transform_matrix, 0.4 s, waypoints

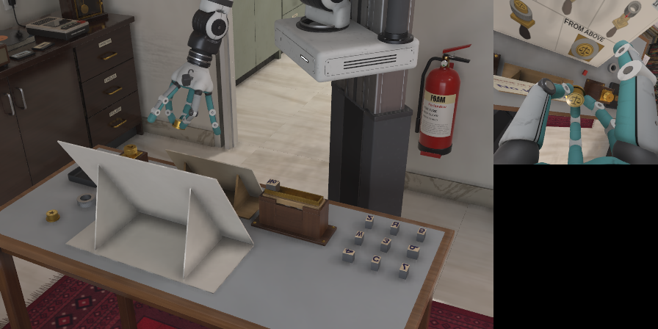R 500 131 237, 40 12 -91, 19 -98 -4, 24, tips 0 -20 146, 89 -29 145, 11 16 146, -13 16 146, -94 -30 144. Base. Camera 738 1524 880, -25 -84 -48, -95 30 -3
matrix: 0.897 0.188 0.400 0.500 0.153 -0.981 0.117 0.131 0.415 -0.044 -0.909 0.237; gripper: 0.024; thumb: 0.000 -0.020 0.146; index: 0.089 -0.029 0.145; middle: 0.011 0.016 0.146; ring: -0.013 0.016 0.146; little: -0.094 -0.030 0.144
base: 0.000 0.000 0.000

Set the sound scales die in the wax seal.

matrix: 0.986 0.159 0.043 0.613 0.159 -0.987 -0.001 0.009 0.043 0.008 -0.999 0.212; gripper: 0.010; thumb: 0.000 -0.008 0.140; index: 0.090 -0.029 0.145; middle: 0.005 0.007 0.141; ring: -0.005 0.007 0.141; little: -0.099 -0.032 0.140
